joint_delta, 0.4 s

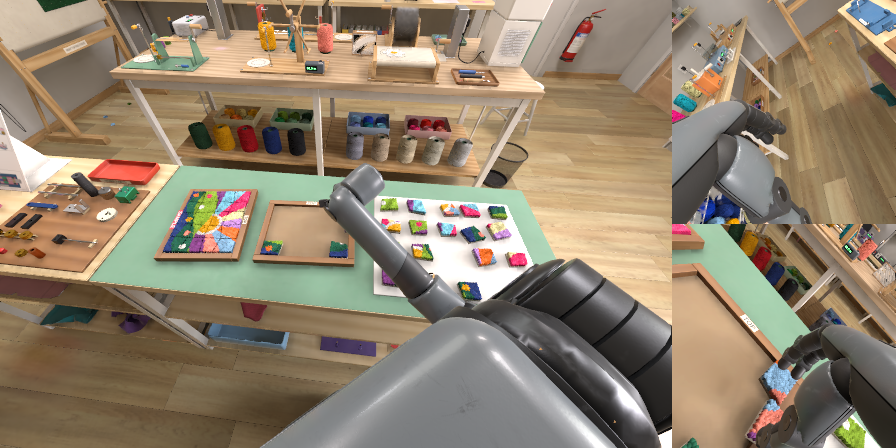R joints 1 20 -7 114 2 -80 32, 538 -320 75, -1 0 -100, 95 -32 0, 66, tips 17 6 123, 27 88 125, 6 88 124, -13 40 66. L joints -14 107 14 123 68 -89 102, 483 477 309, 0 1 -100, -39 -92 0, 96, tips 17 13 122, 29 -106 123, 6 -107 125, -18 -107 121. Torso joints 682. Base. Head -31 50. Camera 116 -40 632, 54 -33 -77, -52 -85 0

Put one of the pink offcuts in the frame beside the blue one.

R475610556517812571193499t500500500i500500500m500500500r500500500 L500501499500500501500500r500500500 B500500500
